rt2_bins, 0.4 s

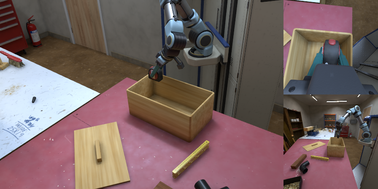R 459 -446 212, -39 -39 -84, -71 71 0, 32. Camera 1619 -560 896, -82 3 -57, 9 99 -8

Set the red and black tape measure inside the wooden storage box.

0 128 128 66 128 128 128 253
